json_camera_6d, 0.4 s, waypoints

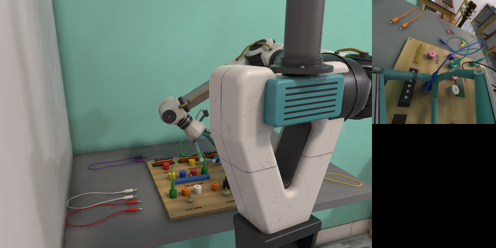R 154 129 1150, 73 64 24, 4 32 -95, 4, tips 0 -12 165, 5 5 165, -4 5 166. Base. Camera 516, -1 -95 -31
{"arm": {"position": [0.154, 0.129, 1.150], "rotation": [0.679, -0.704, -0.210, 0.035, 0.316, -0.948], "gripper": 0.004, "thumb": [0.000, -0.012, 0.165], "index": [0.005, 0.005, 0.165], "middle": [-0.004, 0.005, 0.166]}, "base": [0.000, 0.000, 0.000]}

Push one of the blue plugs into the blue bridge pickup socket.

{"arm": {"position": [0.143, 0.128, 1.150], "rotation": [0.717, -0.671, -0.189, 0.042, 0.313, -0.949], "gripper": 0.002, "thumb": [0.000, 0.001, 0.157], "index": [-0.009, -0.005, 0.154], "middle": [0.009, -0.006, 0.155]}, "base": [0.000, 0.000, 0.000]}
